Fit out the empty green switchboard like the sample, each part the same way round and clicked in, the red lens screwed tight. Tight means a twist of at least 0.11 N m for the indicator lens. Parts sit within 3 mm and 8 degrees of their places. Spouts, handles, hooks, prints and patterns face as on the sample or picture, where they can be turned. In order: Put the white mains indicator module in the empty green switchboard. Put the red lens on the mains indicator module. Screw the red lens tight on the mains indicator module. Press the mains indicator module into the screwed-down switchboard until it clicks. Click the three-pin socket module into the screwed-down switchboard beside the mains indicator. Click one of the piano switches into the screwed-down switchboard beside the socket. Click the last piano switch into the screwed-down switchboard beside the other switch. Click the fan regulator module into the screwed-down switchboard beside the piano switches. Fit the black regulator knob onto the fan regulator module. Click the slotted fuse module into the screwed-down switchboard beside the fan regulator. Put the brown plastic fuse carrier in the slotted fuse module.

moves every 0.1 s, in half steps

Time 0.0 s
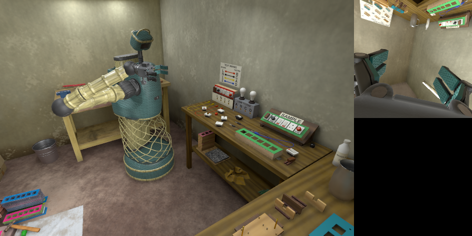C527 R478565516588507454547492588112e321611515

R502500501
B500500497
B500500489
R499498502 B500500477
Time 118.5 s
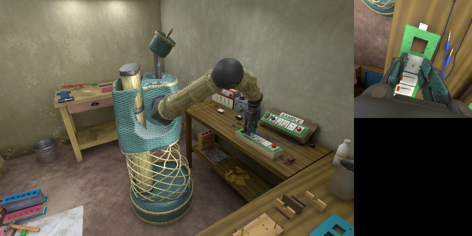C527 R613661511500600500587500549036e548547427

R501518503
R500526500
R500534500
R500542500
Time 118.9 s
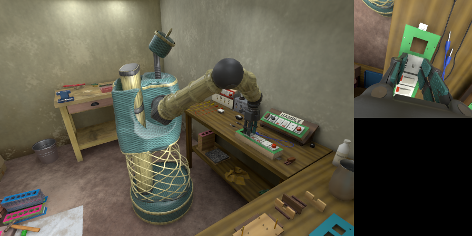C527 R613661511501600500587499549037e549547427

R500548500
hold
hold
R500522500
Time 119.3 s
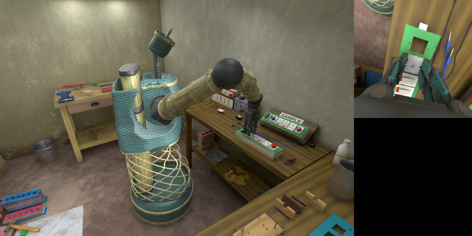C527 R613661511500600500587500549037e549547428

R500500500
R500488500e492500493
R500480500e493498492
R500484500
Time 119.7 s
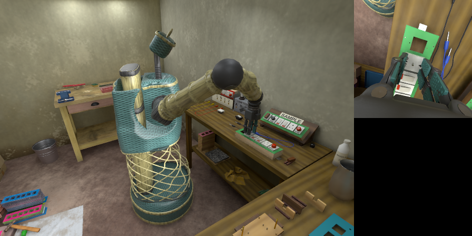C527 R613659511500600500587500549036e547547427

hold
R499500502
hold
R500496500
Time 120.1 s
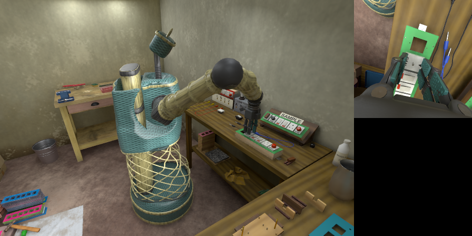C527 R613658511500600500587500549036e547547426

R500490500
R503474499
R513448498500500496500
R529426493501500487506e468482491
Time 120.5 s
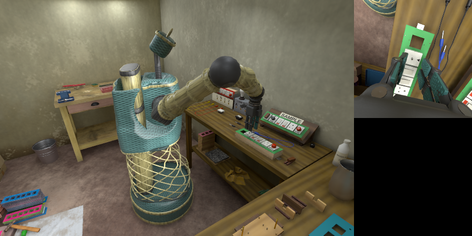C527 R615650510503600500587498549036e544545426

R554414485499502477500e463482488
R582418477499502469500e470484492
R605436472499502465500e487490499
R617458467498500467500e503496506
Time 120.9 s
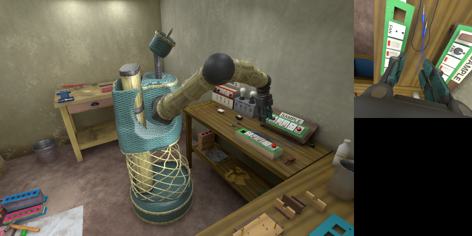C527 R634634505525597500585478548042e539542424

R621482464498500476500e524506514
R622496465498502483500e542514519
R623502464497502489500e553518525
R621502464498502495500e557522529
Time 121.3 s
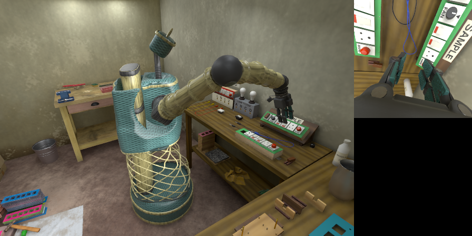C527 R661633497535594498583470547042e547544428

R621502464501502498500e562530532
R620502466502502505500e570538535
R613504469505500516500e581550540
R606506470509498525500e588560552
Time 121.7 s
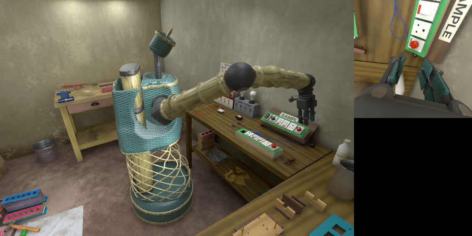C527 R686632489526597501586477546042e562553436

R589510476511498529500e588562560
R571512480510500531500e583564565
R562514484510500531500e584570572
R551536487510500526500e577576568
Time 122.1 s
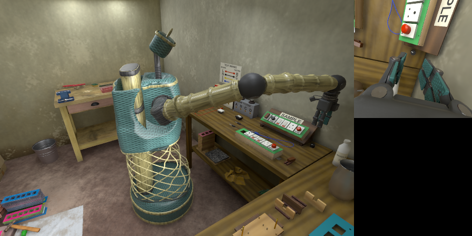C527 R702635485502599510589494545042e581567451

R539562492508500523500e564580558
R522582494504500514500
R509592500
R500584500
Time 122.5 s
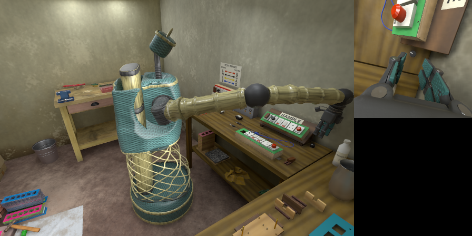C527 R706653483493599513589500545042e591582459

R497568501
R499544502
R499522502
hold
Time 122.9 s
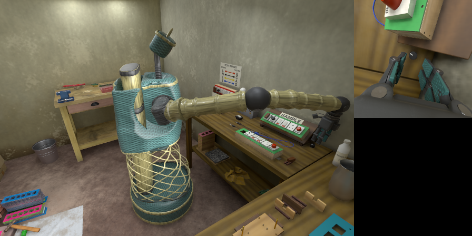C527 R706662484494599512589500545042e592585458

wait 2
R500500500
hold
R497502501
R497508501
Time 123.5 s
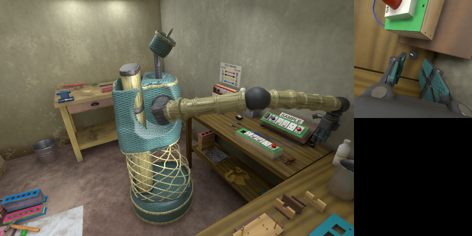C527 R706662483494599512589500545042e592585458

R497520501
R496532503
R496538503
R497538501
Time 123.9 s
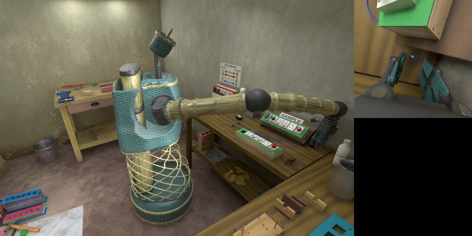C527 R705669484494599512589500545042e592587457

R497528501
R499514502
R499502502e500508496
hold
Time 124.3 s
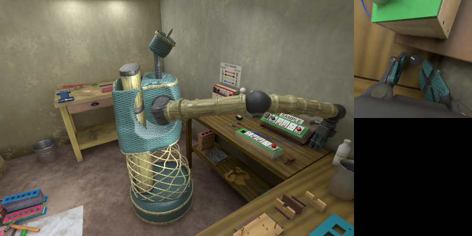C527 R705672484494599512589500545042e593590456

hold
R500500500500500500475
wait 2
R499498502
hold
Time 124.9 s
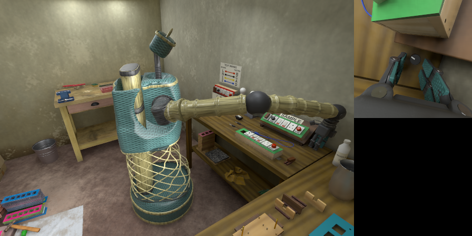C527 R705673484494599513589500545042e593590456

hold
hold
hold
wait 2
R499498497
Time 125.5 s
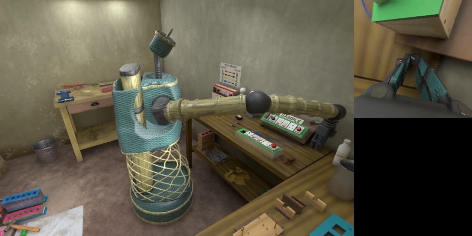C527 R705672484494599512589500545024e593590456

R498496495
R498496487
R498498483
R499500486
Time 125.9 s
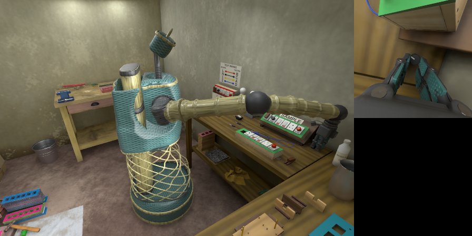C527 R705672480494599513589500545024e592590455

R498502492500500500510
R497500496500500500507
hold
hold
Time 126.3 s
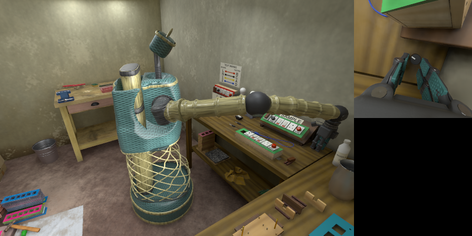C527 R704672480494599513589500545031e592590454

R499500502
R498500503497500498500
R496500507493500496500
R492498514488500493500
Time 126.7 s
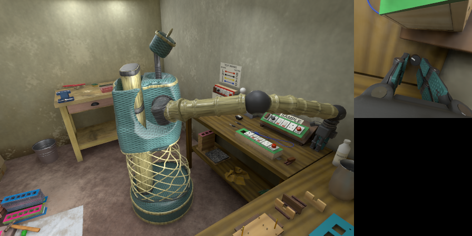C527 R704673481496599509589500545031e591589454

R489498519483500493500
R490498517485500494500
R496498511491500495500
hold
